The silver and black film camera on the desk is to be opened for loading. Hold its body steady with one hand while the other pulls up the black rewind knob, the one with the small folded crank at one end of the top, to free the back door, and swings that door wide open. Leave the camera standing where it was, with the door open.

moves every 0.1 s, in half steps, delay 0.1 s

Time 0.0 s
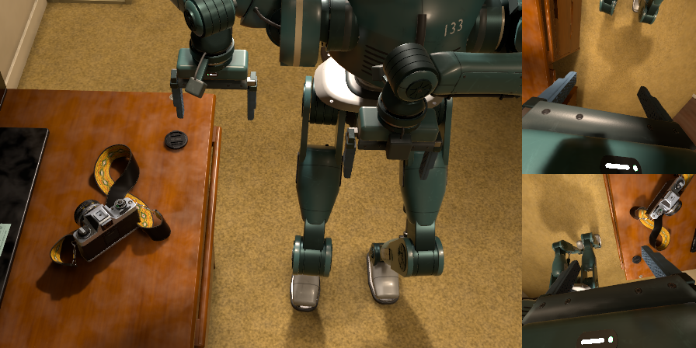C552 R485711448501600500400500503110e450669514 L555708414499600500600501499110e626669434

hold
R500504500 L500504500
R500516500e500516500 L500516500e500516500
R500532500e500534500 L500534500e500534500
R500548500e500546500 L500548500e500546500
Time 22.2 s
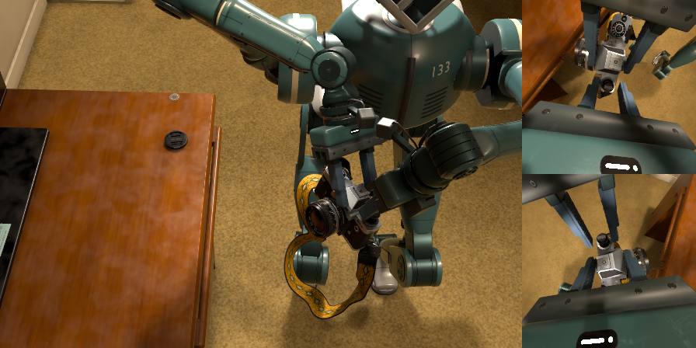C552 R544719409521576438415483450050e470671485 L551718404465591521584520551033e626697433

hold
hold
hold
hold
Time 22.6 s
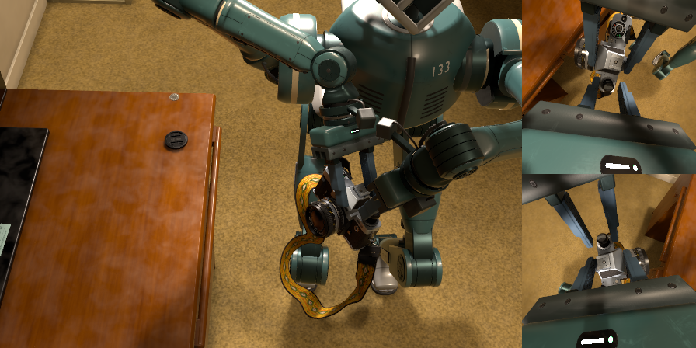C552 R544719409521576438415483450050e470671485 L551718404465591521584520551033e626697433

hold
hold
hold
hold
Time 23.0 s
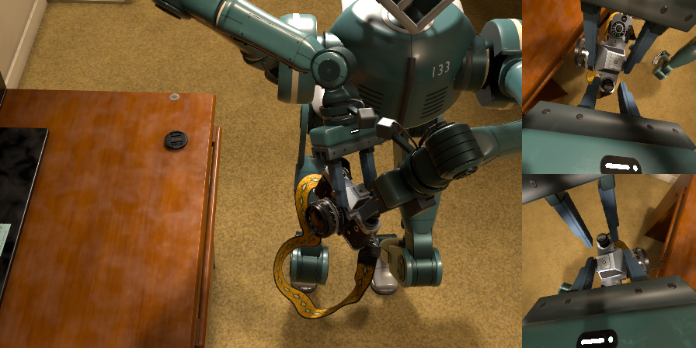C552 R544719409521576438415483450050e470671485 L551718404465591521584520551033e626697433

hold
hold
hold
hold
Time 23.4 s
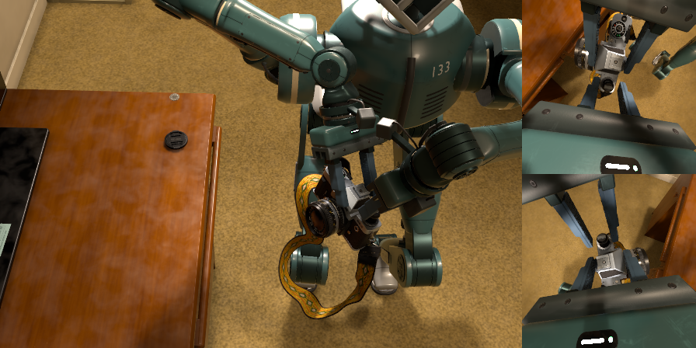C552 R544719409521576438415483450050e470671485 L551718404465591521584520551033e626697433

hold
L500502502
L498506502500500500467
L500506500
hold
L500500500
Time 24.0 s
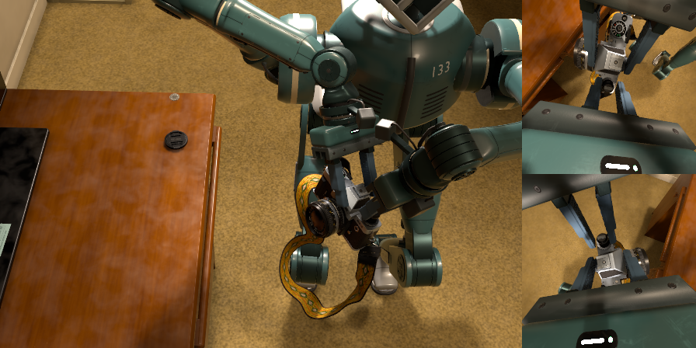C552 R544719409521576438415483450050e470671485 L551719404465591521584520551020e626697432

hold
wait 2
L502496502
L502492502
L502492502
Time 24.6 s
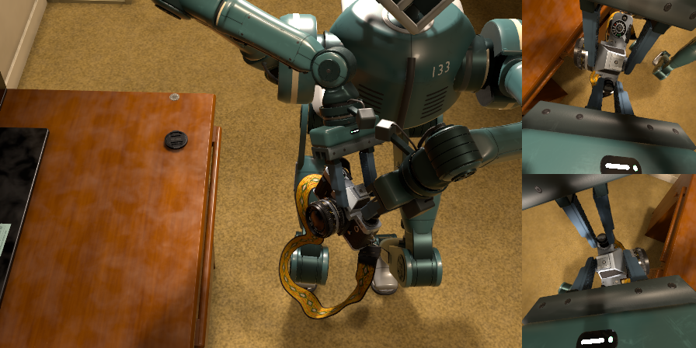C552 R544719409521576438415483450050e470671485 L551719404465592521584520551019e626697432

L502494500
hold
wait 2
L502496502500500500514
hold
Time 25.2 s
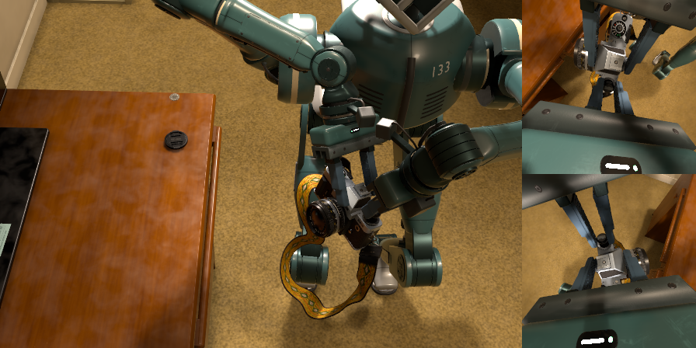C552 R544719409522575438415483450050e470671485 L551718404465592521584520551019e626697432

hold
L500500500
R498492498496500504500e498502496 L496500496496500504500
R491490490489498511500e496508492 L492498492489498511500
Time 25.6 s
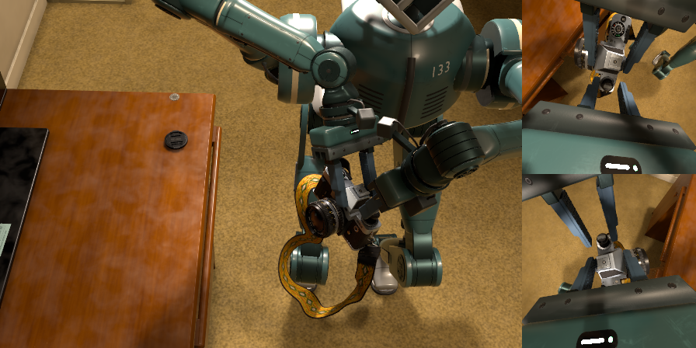C552 R544720409521576438415482450050e470672484 L551717404465592520584520551033e626697432

R487488485483496517500e496506494 L489494489485496517500
R485488485481496519500 L487492487483496517500
R485488485483496517500 L485492485483496517500
R485488485483496517500 L485492487483496517500
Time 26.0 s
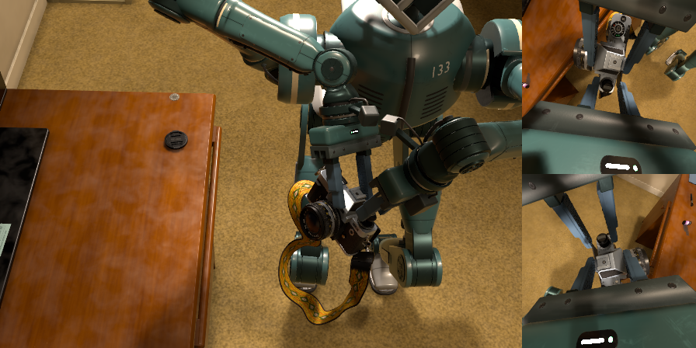C552 R541718406514570430419468451050e470672484 L548716401455589509579535550033e632697432

R489488489485498515500 L489494489487498515500
hold
L500498500
hold
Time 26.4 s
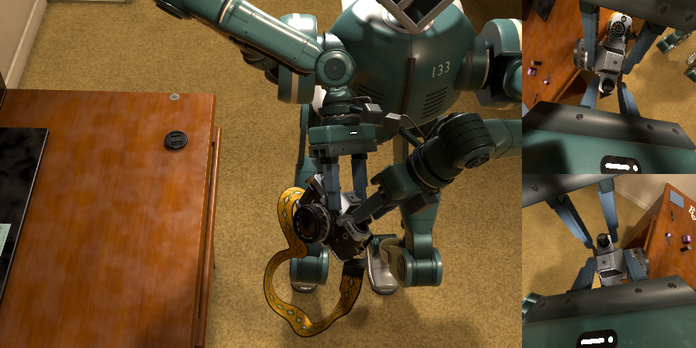C552 R540717404510566425422458453050e471671484 L547715399448585502576545548033e635698432

hold
hold
hold
hold
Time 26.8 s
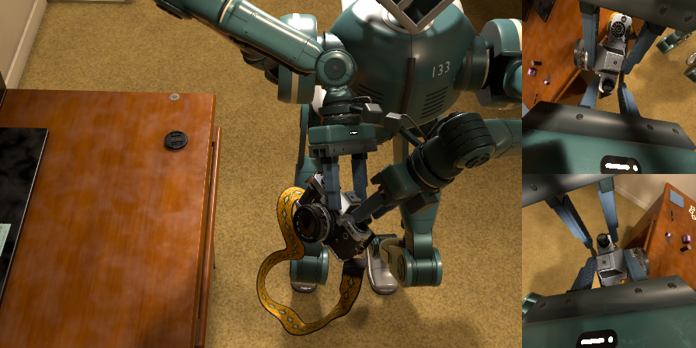C552 R540717404510566425422458453050e471671484 L547715399448586502576545548033e635698432

hold
hold
hold
hold
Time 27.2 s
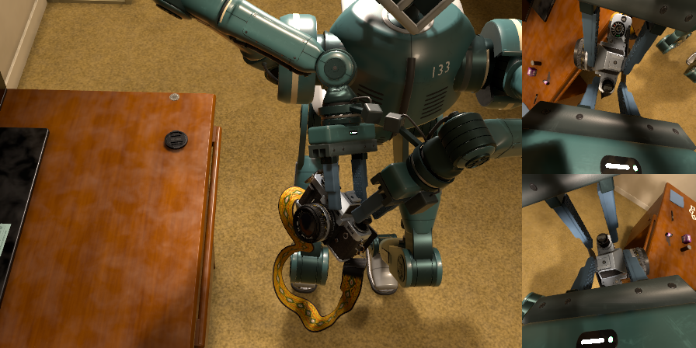C552 R540717404510566425422458453050e471671484 L547715399448586502576544548033e635698432

hold
hold
hold
hold
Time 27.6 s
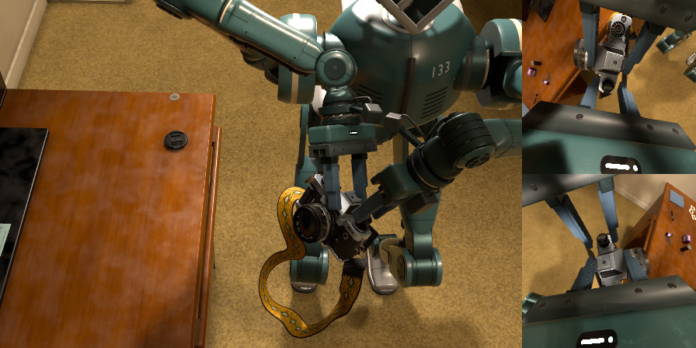C552 R540717404510566425422458453050e471671484 L547715399448586502576544548033e635698432

hold
hold
hold
hold
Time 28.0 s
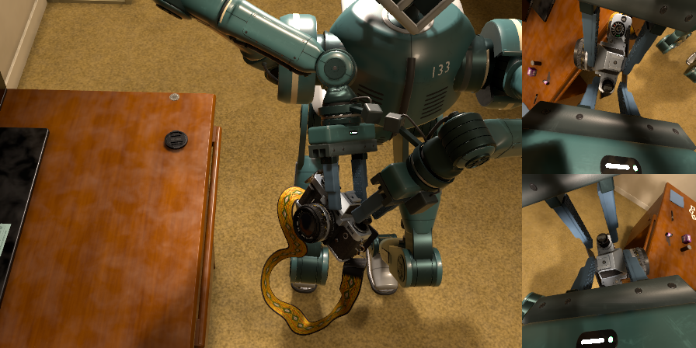C552 R540717404510566425422458453050e471671484 L547715399448586502576544548033e635698432

hold
hold
hold
hold
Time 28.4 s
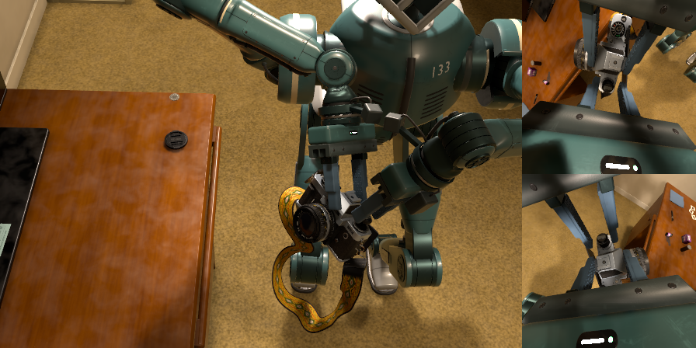C552 R540717404510566425422458453050e471671484 L547715399448586502576544548033e635698432

hold
hold
hold
hold
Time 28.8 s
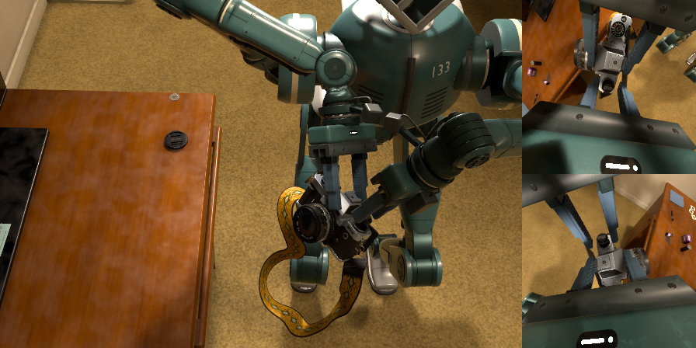C552 R540717404510566425422458453050e471671484 L547715399448586502576544548033e635698432

hold
hold
hold
hold
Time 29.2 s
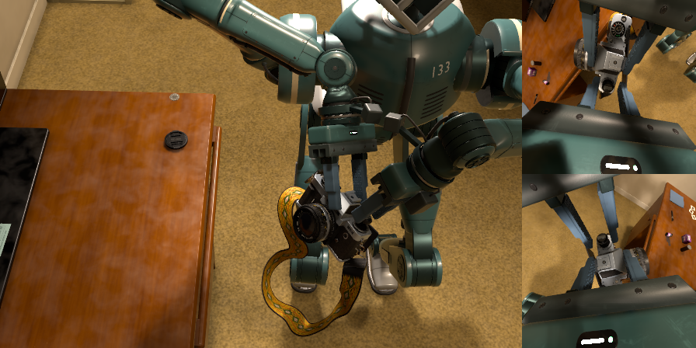C552 R540717404510566425422458453050e471671484 L547715399448586502576544548033e635698432

hold
hold
hold
hold
